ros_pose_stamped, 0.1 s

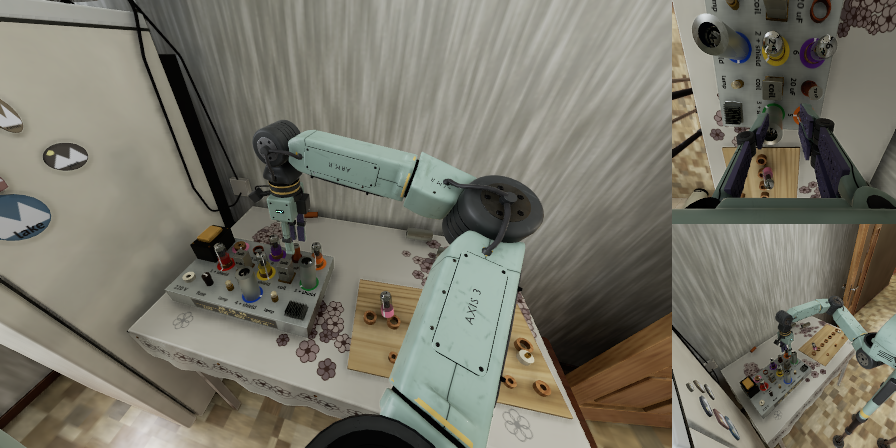R 595 274 185, 1 1 -100, 99 15 1, 39. Base. Head 20 38. Camera 237 29 566, 74 27 -62, 34 -94 0
pose: {position: {x: 0.5947, y: 0.2742, z: 0.1845}, orientation: {x: 0.651, y: 0.759, z: 0.008, w: 0.001}}
gripper: {position: 0.0390}
base: {forward: 0.0000, left: 0.0000, turn_left: 0.000}
head: {pan: 0.350, tilt: 0.663}

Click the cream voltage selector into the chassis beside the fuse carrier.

pose: {position: {x: 0.6240, y: 0.2340, z: 0.1745}, orientation: {x: 0.615, y: 0.789, z: 0.017, w: 0.006}}
base: {forward: -0.0001, left: 0.0001, turn_left: 0.000}
